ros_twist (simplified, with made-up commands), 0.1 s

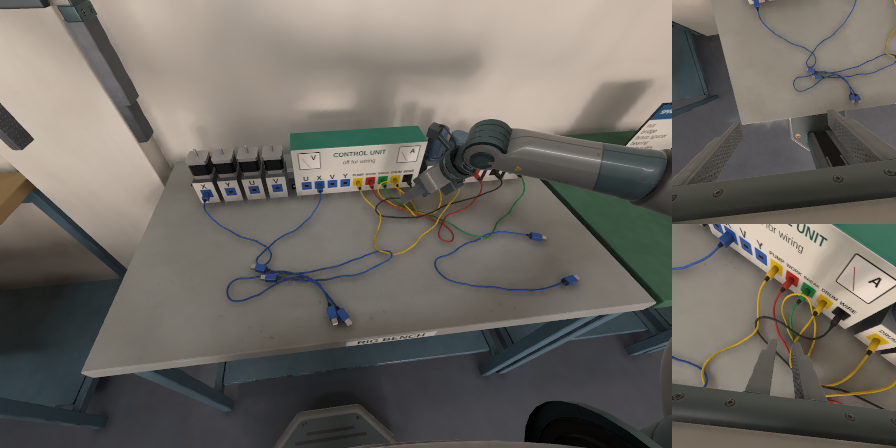R 639 -270 93, 44 24 -86, 49 -87 1, 22. L 455 256 423, 0 0 -100, 0 -100 0, 128. Base. Camera 132 -10 591, 65 -8 -75, -12 -99 0

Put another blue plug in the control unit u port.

right_twist: {linear: {x: -0.107, y: 0.243, z: 0.000}, angular: {x: 0.03, y: 0.00, z: 0.57}}
right_gripper: {position: 0.022}
left_twist: {linear: {x: 0.001, y: 0.004, z: -0.001}, angular: {x: 0.00, y: 0.00, z: 0.00}}
left_gripper: {position: 0.128}
cmd_vel: {linear: {x: 0.000, y: 0.000}, angular: {z: 0.00}}
